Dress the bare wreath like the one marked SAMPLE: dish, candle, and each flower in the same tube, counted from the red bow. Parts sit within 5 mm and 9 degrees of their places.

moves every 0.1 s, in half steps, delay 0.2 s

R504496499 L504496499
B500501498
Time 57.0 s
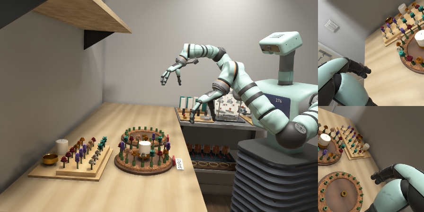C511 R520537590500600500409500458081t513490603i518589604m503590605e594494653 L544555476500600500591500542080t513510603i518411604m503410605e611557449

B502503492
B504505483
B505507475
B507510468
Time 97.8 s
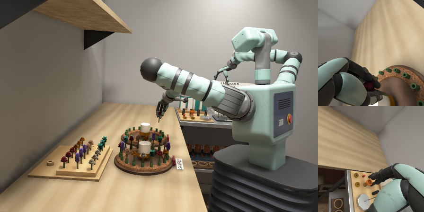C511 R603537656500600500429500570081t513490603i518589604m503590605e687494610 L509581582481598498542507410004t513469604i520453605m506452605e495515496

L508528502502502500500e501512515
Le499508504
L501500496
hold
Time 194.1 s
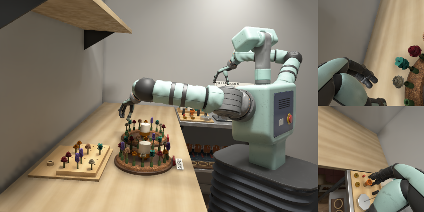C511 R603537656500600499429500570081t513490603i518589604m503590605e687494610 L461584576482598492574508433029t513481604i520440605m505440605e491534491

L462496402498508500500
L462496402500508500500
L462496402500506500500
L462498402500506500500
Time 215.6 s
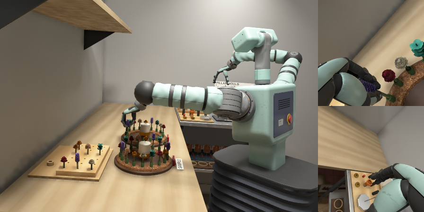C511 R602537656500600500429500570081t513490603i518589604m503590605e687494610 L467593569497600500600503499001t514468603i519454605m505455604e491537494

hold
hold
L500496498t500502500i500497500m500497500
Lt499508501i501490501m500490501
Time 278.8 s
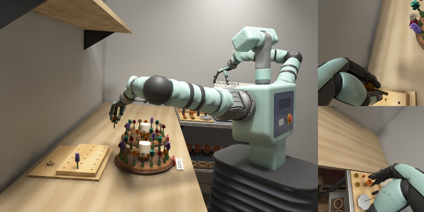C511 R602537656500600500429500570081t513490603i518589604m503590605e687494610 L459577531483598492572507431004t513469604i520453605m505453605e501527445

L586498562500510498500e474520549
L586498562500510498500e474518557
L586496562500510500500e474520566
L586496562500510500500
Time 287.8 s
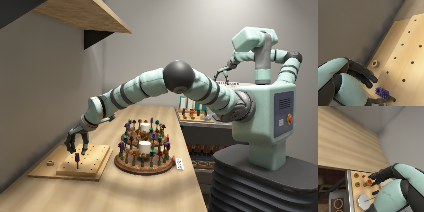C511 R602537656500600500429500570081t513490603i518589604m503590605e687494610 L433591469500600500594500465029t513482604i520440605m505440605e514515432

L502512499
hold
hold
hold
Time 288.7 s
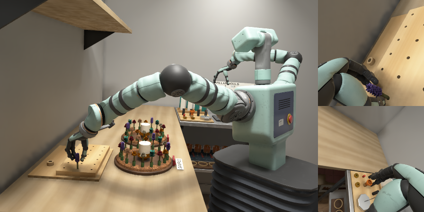C511 R602537656500600500429500570081t513490603i518589604m503590605e687494610 L433597469500600500594500465021t513478604i520444605m505444605e513518433

Lt500497500i500505500m500505500
Lt500496500i500505500m500505500
Lt500496500i500504500m500504500
Lt500499500i500501500m500501500
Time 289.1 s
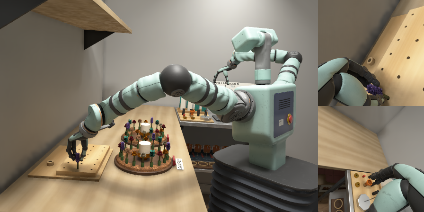C511 R602537656500600500429500570081t513490603i518589604m503590605e687494610 L433597469500600500594500465012t513474604i520450605m505450605e513518433

Lt500496499i499502499m500502499
L502490499
L502478500t500494498i499504499m500504498
L504458501
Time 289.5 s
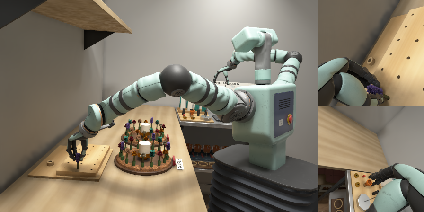C511 R602537656500600500429500570081t513490603i518589604m503590605e687494610 L433597469500600500594500465010t513474605i520451605m506451606e513518433

L505434503
L513420513i500503499
L524412528e525474490
L537420544e523478489
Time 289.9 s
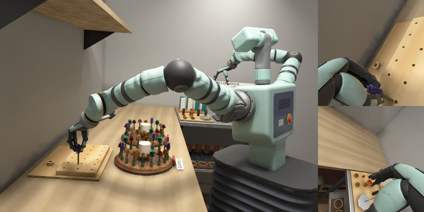C511 R602537656500600500429500570081t513490603i518589604m503590605e687494610 L433586470500600500594500465009t513474604i520452606m506452605e515514432

L549440563
L557464578500500500500
L562484583
L564494583
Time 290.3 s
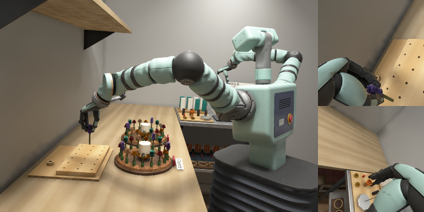C511 R602537656500600500429500570081t513490603i518589604m503590605e687493610 L442572481500600500594500465009t513474604i520452605m506452605e521508430

L564498583
L564498583
L564498583
L564498583
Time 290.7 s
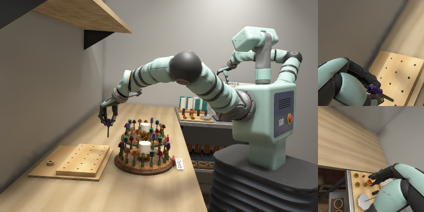C511 R602537656500600500429500570081t513490603i518589604m503590605e687493610 L456571500500600500594500465009t513474604i520452605m506452605e519508431

L562498583
L564498583
L564498583
L564498583e439560574
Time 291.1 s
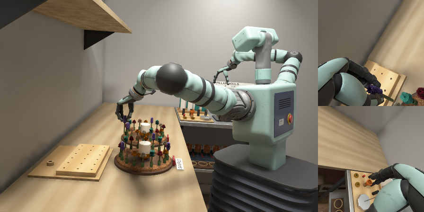C511 R602537656500600500429500570081t513490603i518589604m503590605e687493610 L470571519500600500594500465009t513474604i520452605m506452605e510517436

L564498583e443546591
L564498583
L564498583t502494499m499503499
L562496583
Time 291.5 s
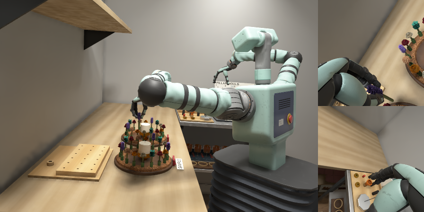C511 R602537656500600500429500570081t513490603i518589604m503590605e687494610 L484571538500600500594500465009t513474604i520452605m506452605e497530452

L563496581
L565498581
L565500581
L561502580
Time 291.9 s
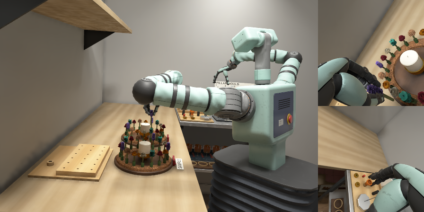C511 R602537656500600500429500570081t513490603i518589604m503590605e687494610 L498571557500600500594500465008t514473605i521452605m505452605e490533477

L558508576e518504603
L548516559e518514578
L529524534e513520548
L513520513e506516520
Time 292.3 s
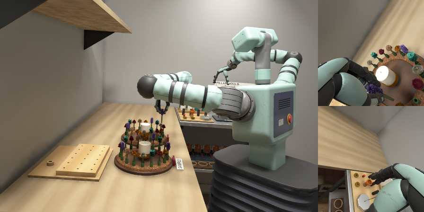C511 R603537656500600500429500570081t513490603i518589604m503590605e687494610 L511573574500600499594500465008t514473605i521452606m505452605e492532501

L504508501t500494499m500502500e502512507
Le501508502
hold
hold
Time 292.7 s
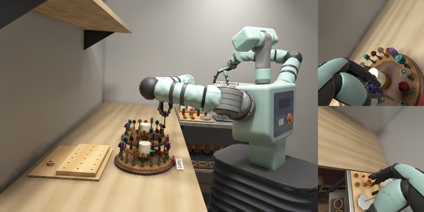C511 R602537656500600500429500570081t513490603i518589604m503590605e687493610 L514576578500600500594500465008t514473605i521452606m505452606e494534507

hold
hold
L499498494
hold
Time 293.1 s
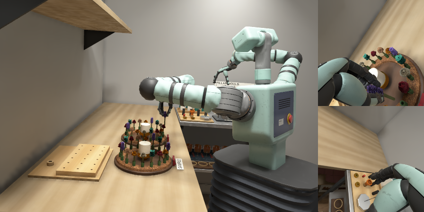C511 R603537656500600500429500570081t513490603i518589604m503590605e687494610 L514576578500600500594500465008t513473605i521452606m505452606e494535507

L499496496
hold
hold
L502506499499498504500
L504516499498498510500
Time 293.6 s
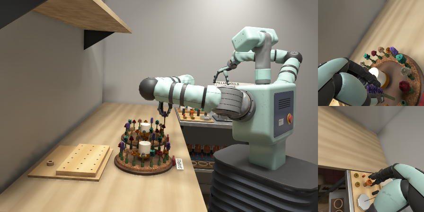C511 R602537656500600500429500570081t513490603i518589604m503590605e687494610 L514576577500600500594500465008t513473605i521452606m505452606e494535507

L504526499498500510500
L505532497498500510500
L503532497
L501530496t499495498
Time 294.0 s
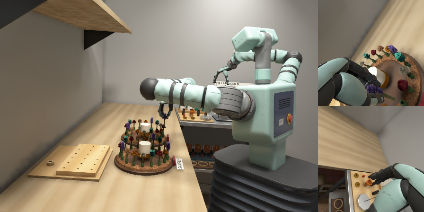C511 R603537656500600500429500570081t513490603i518589604m503590605e687494610 L514580578495600499594504466008t513473605i521452606m505452606e495535509

L497528495
L493522496e498532493
L497518497
L501516496
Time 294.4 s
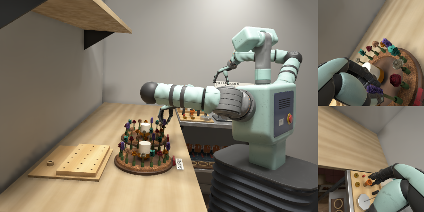C511 R603537656500600500429500570081t513490603i518589604m503590605e687494610 L514588577492600498594507466008t513473604i521452606m505452606e495540510

L503512497
L502510499
L500506498
hold
